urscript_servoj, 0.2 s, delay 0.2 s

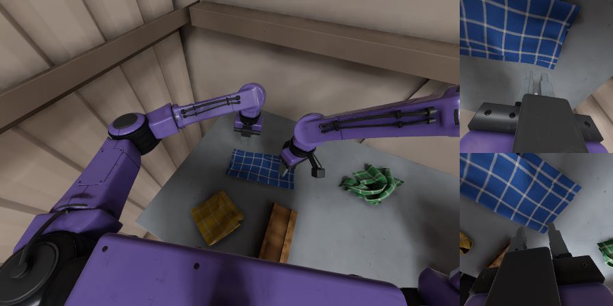R joints 144 18 26 119 -33 -50 26, 429 -152 84, 0 0 -100, 60 -80 0, 42. L joints 82 15 97 79 -61 -114 -83, 532 8 84, 0 0 -100, 7 100 0, 14. Torso joints 747. Base. Head 9 56. Camera 120 11 601, 55 8 -83, 15 -99 0
servoj([2.5133, 0.3178, 0.4625, 2.0729, -0.5730, -0.8704, 0.4625]) # right
rq_move(141) # right
servoj([1.4381, 0.2633, 1.6866, 1.3808, -1.0613, -1.9890, -1.4464]) # left
rq_move(217) # left
set_torso([0.747])
set_base([0.000, 0.000, 0.0000])
set_head([0.1514, 0.9783])

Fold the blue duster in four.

servoj([2.5266, 0.2137, 0.4751, 2.0838, -0.5256, -0.7937, 0.6566]) # right
servoj([1.4397, 0.1913, 1.6751, 1.3050, -1.0434, -1.9831, -1.4495]) # left
rq_move(141) # left
set_torso([0.746])
set_head([0.1512, 0.9763])
